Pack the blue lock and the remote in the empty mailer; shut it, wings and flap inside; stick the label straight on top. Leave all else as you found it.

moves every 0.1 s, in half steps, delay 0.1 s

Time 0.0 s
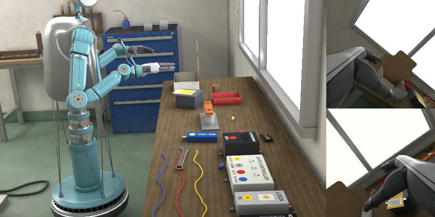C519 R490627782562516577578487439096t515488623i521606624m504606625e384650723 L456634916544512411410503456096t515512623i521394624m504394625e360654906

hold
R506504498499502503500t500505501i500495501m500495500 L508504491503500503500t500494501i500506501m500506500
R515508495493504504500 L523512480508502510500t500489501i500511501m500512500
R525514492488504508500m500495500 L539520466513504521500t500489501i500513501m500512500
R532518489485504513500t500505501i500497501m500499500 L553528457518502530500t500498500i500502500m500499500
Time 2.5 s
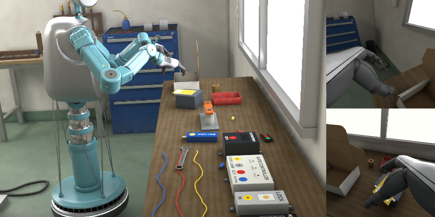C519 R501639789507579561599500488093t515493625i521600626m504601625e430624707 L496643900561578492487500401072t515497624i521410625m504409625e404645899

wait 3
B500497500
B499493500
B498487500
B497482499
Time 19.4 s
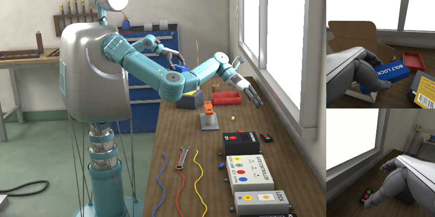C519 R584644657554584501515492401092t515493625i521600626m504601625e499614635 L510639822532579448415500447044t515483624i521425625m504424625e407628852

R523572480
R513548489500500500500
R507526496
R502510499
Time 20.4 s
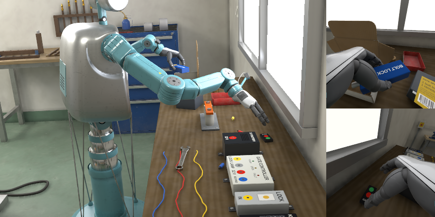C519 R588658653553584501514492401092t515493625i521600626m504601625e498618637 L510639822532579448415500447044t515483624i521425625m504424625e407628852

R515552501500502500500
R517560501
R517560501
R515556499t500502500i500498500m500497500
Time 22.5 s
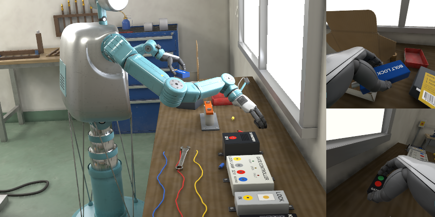C519 R588664662554584502516492402061t516508625i521581626m504586626e499622644 L510647823532579448415500447044t515483624i521425625m504424625e405631851

R448470566501462502500t500516499m501487498e482484459
R450478565500452500500t500520498i500490499m501486498e478478453
R449482568500448500500t501524497i499488498m500485497e477476455
R445484571501446502500t501527497i499488498 L500496500
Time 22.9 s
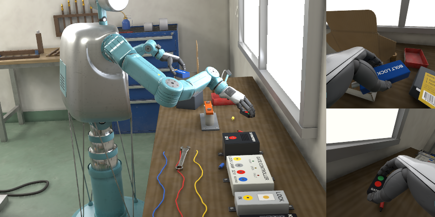C519 R577658676551584517544492411061t516507624i521580625m504586626e495620635 L510647823532579448415500447044t515483624i521425625m504424625e405631851

R444486573501446502500
R445486575500446500500
R443488576500446500500
R443486576503446501500
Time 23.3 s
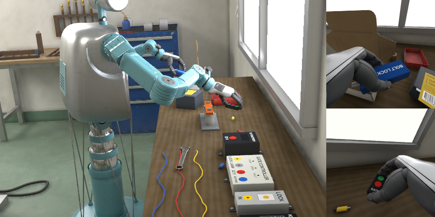C519 R564654693540585535575491435061t516507625i521580625m503586626e491615629 L510647823532579448415500447044t515483624i521425625m504424625e405631851

R443486576501446502500
R444486578500446500500e501484491
R447486576502446499500
R449486574501446502500
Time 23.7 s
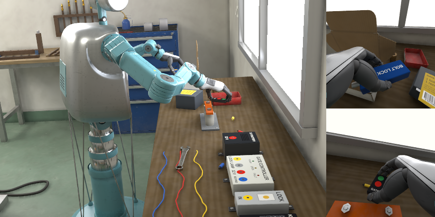C519 R551652710523585548595492470061t516507625i521580625m503586626e490612626 L510647823532579448415500447044t515483624i521425625m504424625e405631851

R451484569501448502500
R456484563502452499500
R463484554502460499500
R471486541500468500500
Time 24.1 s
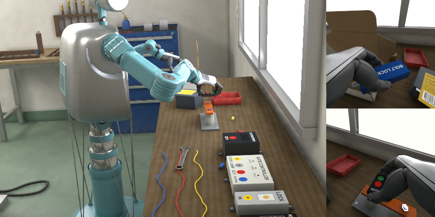C519 R540648725504585553599492506061t516507625i521580625m503586626e492611627 L510647823532579448415500447044t515483624i521425625m504424625e405631851

R483492525500478500500
R492496513501488502500
R496498506
hold
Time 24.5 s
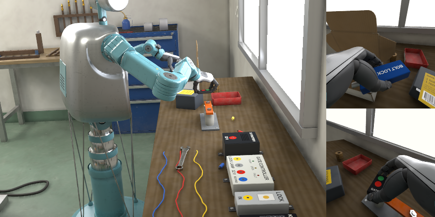C519 R537647730495585553598492520061t516507625i521580625m503586626e494611629 L510647823532579448415500447044t515483624i521425625m504424625e405631851

hold
hold
B500502499
B500508497
B500515494
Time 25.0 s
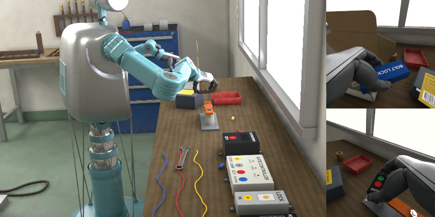C519 R536647730496585553598493520061t516507625i521580625m503586626e494611629 L510647823532579448415500447044t515483624i521425625m504424625e405631851

B500523490
B501531486
Rt500526497m502486497 B501538483
B501544480
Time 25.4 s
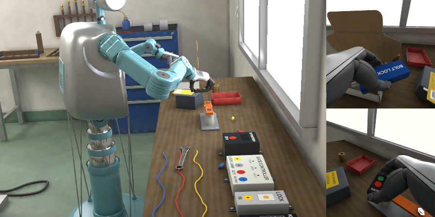C519 R532647736497584553598493517061t516507625i521580625m503586626e487611635 L509647830530579447413500450044t515483624i521425625m504424625e405631860

B501549478
B501554476
B501559474
Lt502469492i500519496m500511497 B501563472
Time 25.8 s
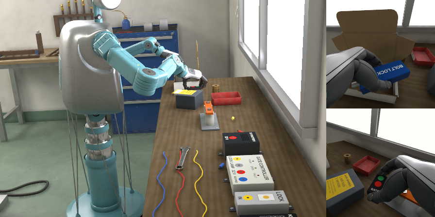C519 R525647749501585553599493509061t516507624i521580625m504586626e473611650 L508647844526579445410500457044t515483624i521425625m504424625e407631880

B501566470
B502568469
B502569469
B502569469
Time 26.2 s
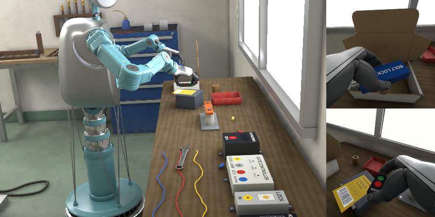C519 R516647766506585553600492500061t516507624i521580625m504586626e456611672 L508647862521579442406500465044t514483624i521424625m503424625e411631907

B502568469
Lt503470492m500510497 B502567470
B501565471
B501561473
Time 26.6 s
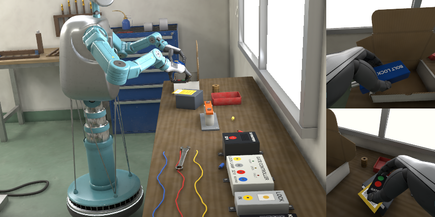C519 R509647784511585552599493491061t516507624i521580625m504586626e440611697 L511647881516579440403500474044t514483624i521424625m503424625e418631935

B501557474
B501553476
R500500500500498500500 B501547479
R500500500 B501541482
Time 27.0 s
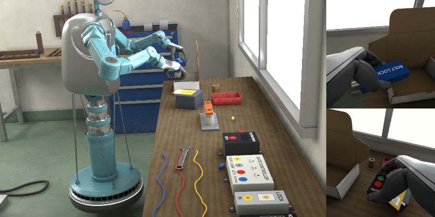C519 R504647800515585551598493483061t516507624i521580625m504586626e428611719 L514647896511579439402500482044t514483624i521424625m503424625e425631958

B500534485
B500527488
B500520491
B500512494
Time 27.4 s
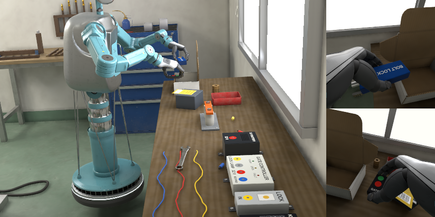C519 R502647809517585550598492479061t516507624i521580625m504586626e422611733 L516647904508579439401500486044t514483624i521424625m503424625e431631972

B500505498
hold
hold
hold
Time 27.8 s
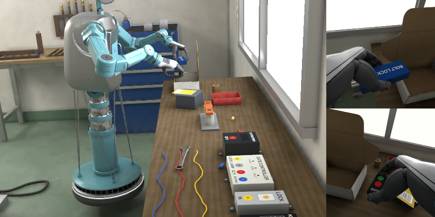C519 R502647810517585550597493479061t516507624i521580625m504586626e421611736 L516647905508579439401500487044t514483624i521424625m503424625e432631975

Rt501527497i499488499
hold
hold
L500502481500502500500
L503506457500504500500
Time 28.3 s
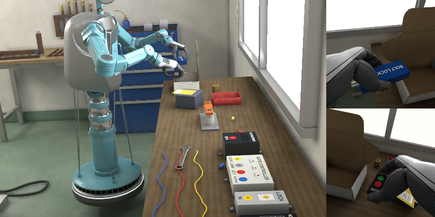C519 R502647810517585550597493479061t516507624i521580626m504586626e421611736 L516647905508579439401500487044t514483624i521424625m503424625e432631975

Rt502526497 L505510431502508499500t504470492m501511497
L507512411501510497500
L506512397501510497500
L506510391502510499500
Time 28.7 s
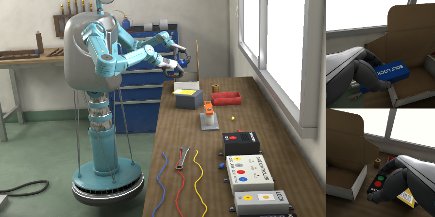C519 R502647810517585550597493479061t517507625i521580626m504586625e421611736 L517649892505579439400500492044t514483624i521424625m504424625e438636966

L508510390502510499500
L507516392499510498500
Rt500525497i499489498 L505528401499506498500
L505540412499504498500
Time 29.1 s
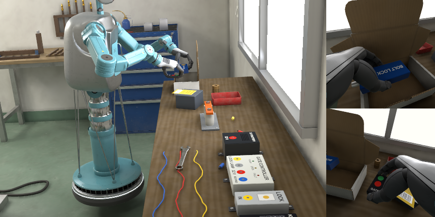C519 R502647810517585550597493479061t517507625i521580626m504586625e421611736 L519653868501580440400501500044t515483624i521424625m504424625e447640948

L503556432
L502566455e491516465
L499568479e486514484
L501562496e485512492
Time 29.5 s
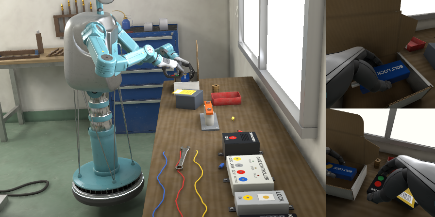C519 R502647810517585550597493479061t517507625i521580625m504585625e421611736 L519664853500580440400502502044t515483624i521424625m504424625e447644936

L501550502e486510496
L498538501t504477495i500514497m500508498e491506497
L498520501t501492499i500505499m500503499
L500508500t500501500i500499500m500499500
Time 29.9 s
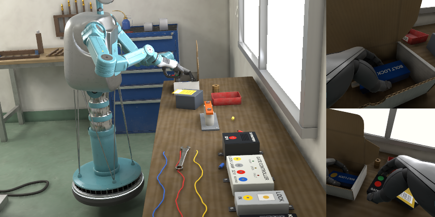C519 R502647810517585550597493479061t517507625i521580625m504585625e421611736 L519676852500580440400502502044t515483624i521424625m504424625e445646935

L500502500i500499500m500499500
Lt500501500i500498500m500498500
Lt500502500i500498500m500498500
Lt500506500i500495500m500494500
Rt500526497i499488499 Lt500509500i500492500m500492500
